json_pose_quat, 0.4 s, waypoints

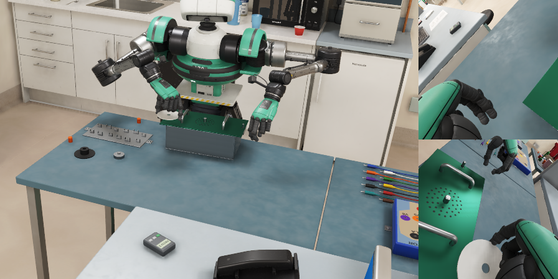R 472 -2 1003, 1 0 -100, 19 98 0, 55, tips 15 -1 125, 15 94 126, 6 44 66, -10 42 59, -22 41 53. L 449 329 971, 0 1 -100, -96 27 0, 23, tips 15 -28 125, 24 -66 125, 6 -66 126, -10 -40 66, -22 -39 60. Base. Camera 2049 599 1750, -86 -24 -45, -30 95 6
{"right": {"position": [0.472, -0.002, 1.003], "rotation": [0.003, 0.094, 0.996, -0.001], "gripper": 0.055, "thumb": [0.015, -0.001, 0.125], "index": [0.015, 0.094, 0.126], "middle": [0.006, 0.044, 0.066], "ring": [-0.010, 0.042, 0.059], "little": [-0.022, 0.041, 0.053]}, "left": {"position": [0.449, 0.329, 0.971], "rotation": [0.003, -0.606, 0.796, 0.001], "gripper": 0.023, "thumb": [0.015, -0.028, 0.125], "index": [0.024, -0.066, 0.125], "middle": [0.006, -0.066, 0.126], "ring": [-0.010, -0.040, 0.066], "little": [-0.022, -0.039, 0.060]}, "base": [0.000, 0.000, 0.000]}

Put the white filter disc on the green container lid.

{"right": {"position": [0.396, 0.090, 1.028], "rotation": [0.001, 0.100, 0.995, 0.002], "gripper": 0.040, "thumb": [0.015, 0.006, 0.125], "index": [0.015, 0.087, 0.126], "ring": [-0.010, 0.041, 0.059], "little": [-0.021, 0.041, 0.054]}, "left": {"position": [0.449, 0.330, 0.971], "thumb": [0.015, -0.028, 0.124], "index": [0.024, -0.066, 0.126], "little": [-0.021, -0.039, 0.060]}}
